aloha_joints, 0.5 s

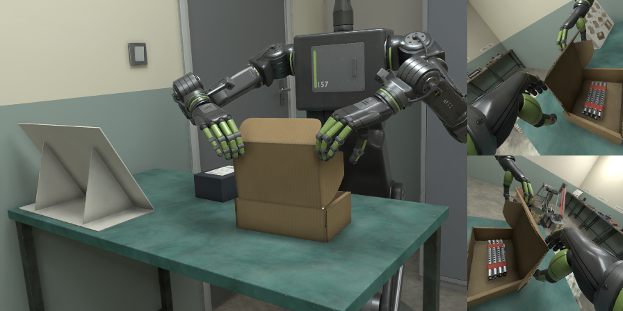R joints 57 38 -45 84 87 -61 -15, 577 -124 194, -1 35 -94, 68 69 25, 61, tips 15 9 124, 21 85 125, 4 84 125, -13 85 122, -27 87 110. L joints 50 28 -26 82 76 -75 -21, 582 127 199, 0 -34 -94, -64 72 -26, 60, tips 15 -9 124, 21 -84 125, 4 -84 125, -12 -85 121, -28 -87 110. Torso joints 422. Base. Camera 1534 388 399, -87 -46 -19, -46 89 -6
[0.867, 0.483, -0.450, 1.426, 1.320, -1.301, -0.367, 0.62, 0.015, -0.009, 0.124, 0.021, -0.084, 0.125, 0.004, -0.084, 0.125, -0.012, -0.085, 0.121, -0.028, -0.087, 0.110, 0.988, 0.661, -0.782, 1.461, 1.517, -1.067, -0.255, 0.63, 0.015, 0.009, 0.124, 0.021, 0.085, 0.125, 0.004, 0.084, 0.125, -0.013, 0.085, 0.122, -0.027, 0.087, 0.110, 0.422, 0.000, 0.000, 0.000]

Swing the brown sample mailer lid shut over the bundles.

[0.863, 0.471, -0.453, 1.398, 1.333, -1.296, -0.415, 0.63, 0.015, -0.010, 0.125, 0.022, -0.086, 0.125, 0.004, -0.084, 0.125, -0.012, -0.085, 0.121, -0.028, -0.087, 0.110, 0.984, 0.658, -0.788, 1.449, 1.531, -1.063, -0.295, 0.63, 0.015, 0.008, 0.124, 0.021, 0.085, 0.125, 0.004, 0.084, 0.125, -0.013, 0.085, 0.122, -0.027, 0.087, 0.110, 0.423, 0.000, 0.000, 0.000]
